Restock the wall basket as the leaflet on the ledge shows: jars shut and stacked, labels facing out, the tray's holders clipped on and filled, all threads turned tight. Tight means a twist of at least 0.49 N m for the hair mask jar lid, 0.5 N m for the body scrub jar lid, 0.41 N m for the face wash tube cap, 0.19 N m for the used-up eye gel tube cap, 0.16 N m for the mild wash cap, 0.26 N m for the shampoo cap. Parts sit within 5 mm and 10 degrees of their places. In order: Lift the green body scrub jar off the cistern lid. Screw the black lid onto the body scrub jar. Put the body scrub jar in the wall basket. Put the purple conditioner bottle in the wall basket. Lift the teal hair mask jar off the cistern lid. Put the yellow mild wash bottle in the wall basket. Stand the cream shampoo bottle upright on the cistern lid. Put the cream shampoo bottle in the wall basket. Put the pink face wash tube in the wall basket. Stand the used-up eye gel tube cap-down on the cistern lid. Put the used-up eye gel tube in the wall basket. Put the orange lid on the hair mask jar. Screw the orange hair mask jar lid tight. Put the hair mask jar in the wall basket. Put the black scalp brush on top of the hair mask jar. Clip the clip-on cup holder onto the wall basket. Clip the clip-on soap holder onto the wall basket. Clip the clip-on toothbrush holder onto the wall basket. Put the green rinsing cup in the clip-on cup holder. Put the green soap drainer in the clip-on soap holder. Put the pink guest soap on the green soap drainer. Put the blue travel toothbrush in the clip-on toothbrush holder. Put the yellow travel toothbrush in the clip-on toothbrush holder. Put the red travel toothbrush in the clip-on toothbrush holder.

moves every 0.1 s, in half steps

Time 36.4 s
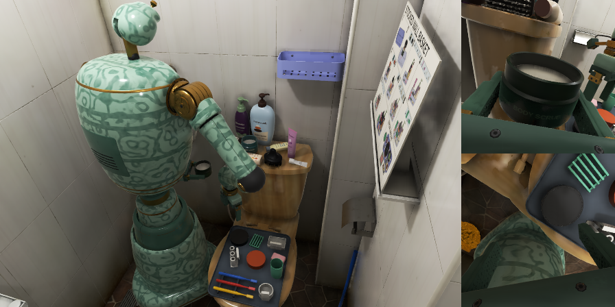C536 R479770507498600502549503413099e502670453 L450744555599500488488500401082e356689538

R531578449499516498500
R525560457497512497500 L500498500
R518538468497508497500
R509518484499506498500
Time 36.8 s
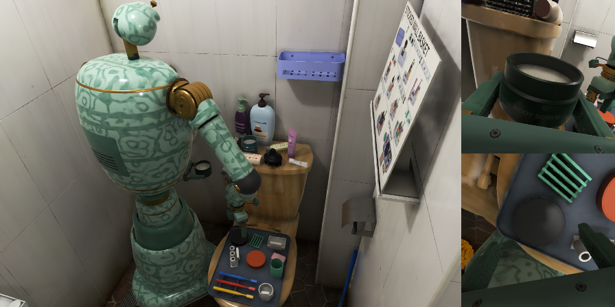C536 R485783498500600500540500408099e499672453 L450744555599500488488500401082e356689538

R502506494
hold
R500500500
hold
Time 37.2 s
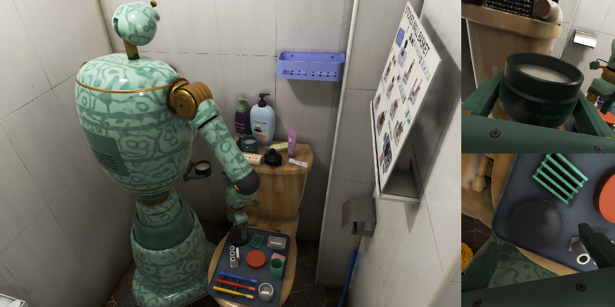C536 R485784497500600500539500408099e498672453 L450744555599500488488500401082e356689538

R498506501
R493520504500498500500
R491534504
R493540502
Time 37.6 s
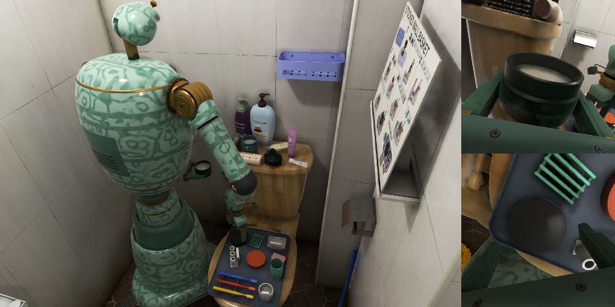C536 R484788497500600500540500408099e496675456 L450744555599500488488500401082e356689538

R498542501
R499542502
R500538500
R500534500
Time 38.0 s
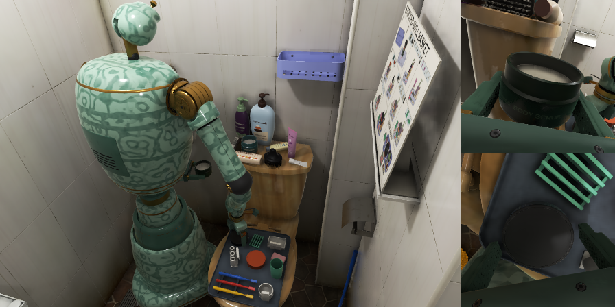C536 R484799498500600500540500408099e491680462 L450744555599500488488500401082e356689538

R498524499
hold
hold
hold
R501500498500500500460
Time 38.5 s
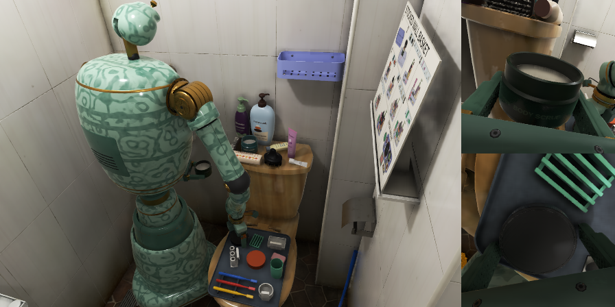C536 R484801498500600500540500408099e490681465 L450744555599500488488500401082e356689538

R500500500500500500460
R500500500500500500460
R500498500500500500490
R500498500500500500490
R500500500500500500490
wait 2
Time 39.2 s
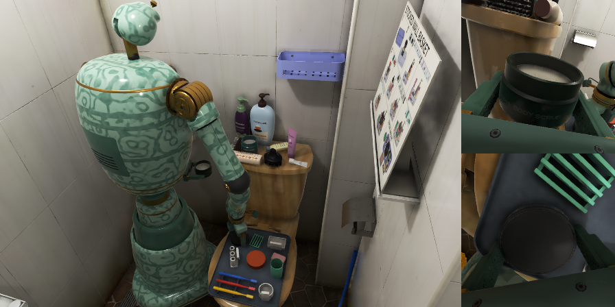C536 R484801498500600500540500408086e490681465 L450744555599500488488500401082e356689538

hold
hold
R500480500
R498458501500498500500
R493432509500488500500e527470456
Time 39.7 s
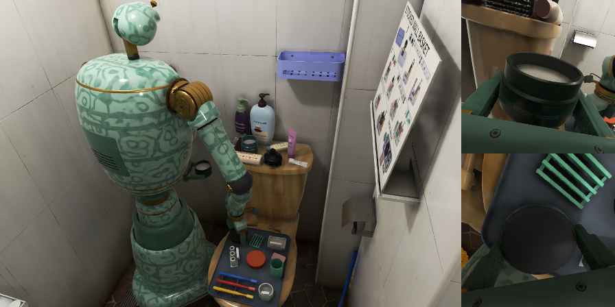C536 R484796498500600500540500409086e492679461 L450744555599500488488500401082e356689538

R486410519500476500500
R481398530500460500500
R474394538498446499500
R470394547500434500500
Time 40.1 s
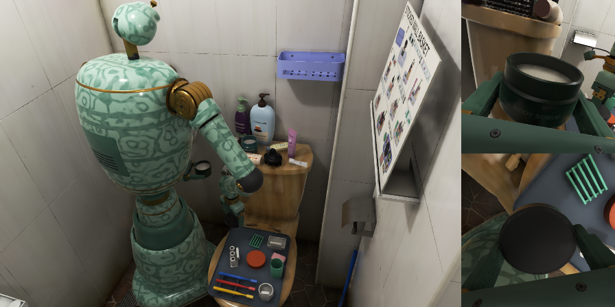C536 R479773505501600500568500427086e501671455 L450744555599500488488500401082e356689538

R466396553500426500500
R461402557499422502500
R456406560499420502500
R452408565502420501500
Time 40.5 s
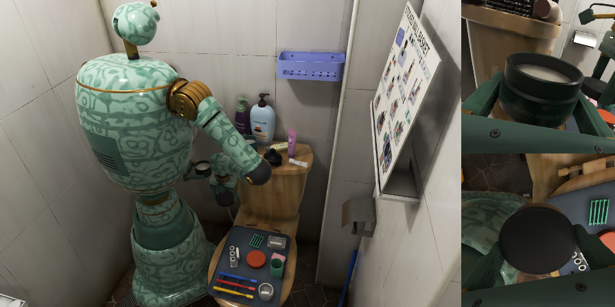C536 R471752517500600502597500476086e508668460 L450744555599500488488500401082e356689538

R447412568502422501500
R444418571500426500500e496526565
R444422573500428500500
R442426579500428500500
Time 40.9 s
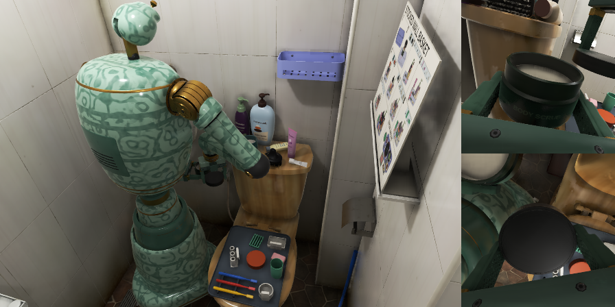C536 R459734532499600503595500530086e508673473 L450744555599500488488500401082e356689538

R441432583500430500500
R441444589498428499500
R445460590498424499500
R459492578497434497500
